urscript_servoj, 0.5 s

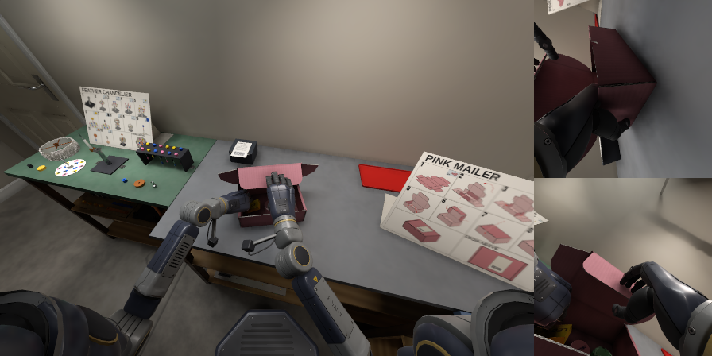R joints 0 -8 -37 113 -72 -30 62, 481 -13 973, 82 12 -55, 55 8 83, 44, tips 15 21 124, 21 79 125, 4 80 124, -12 74 122, -27 76 109. L joints 61 22 -79 99 41 -50 -80, 529 107 829, 69 10 -72, -14 99 0, 5, tips 14 -38 122, 20 -56 123, 4 -58 123, -12 -58 122, -28 -60 109. Torso joints 562. Base. Head 0 47. Camera 109 0 1423, 68 0 -73, 0 -100 0
servoj([0.0018, -0.1472, -0.6499, 1.9801, -1.2557, -0.5230, 1.0785]) # right
rq_move(138) # right
set_thumb([0.015, 0.021, 0.124]) # right
set_index([0.021, 0.079, 0.125]) # right
set_middle([0.004, 0.080, 0.124]) # right
set_ring([-0.012, 0.074, 0.122]) # right
set_little([-0.027, 0.076, 0.109]) # right
servoj([1.0625, 0.3860, -1.3714, 1.7285, 0.7076, -0.8760, -1.3966]) # left
rq_move(242) # left
set_thumb([0.014, -0.038, 0.122]) # left
set_index([0.020, -0.056, 0.123]) # left
set_middle([0.004, -0.058, 0.123]) # left
set_ring([-0.012, -0.058, 0.122]) # left
set_little([-0.028, -0.060, 0.109]) # left
set_torso([0.562])
set_base([0.000, 0.000, 0.0000])
set_head([-0.0008, 0.8199])

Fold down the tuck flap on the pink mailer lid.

servoj([-0.0101, -0.0645, -0.6583, 2.0231, -1.0973, -0.5968, 0.9329]) # right
rq_move(142) # right
set_thumb([0.015, 0.017, 0.124]) # right
set_index([0.021, 0.074, 0.126]) # right
set_middle([0.004, 0.076, 0.125]) # right
set_ring([-0.012, 0.076, 0.122]) # right
set_little([-0.027, 0.079, 0.109]) # right
servoj([1.0640, 0.3854, -1.3789, 1.7166, 0.7195, -0.8690, -1.4167]) # left
rq_move(255) # left
set_thumb([0.017, -0.053, 0.117]) # left
set_index([0.021, -0.051, 0.122]) # left
set_middle([0.004, -0.059, 0.124]) # left
set_ring([-0.012, -0.056, 0.121]) # left
set_base([0.000, 0.000, -0.0002])
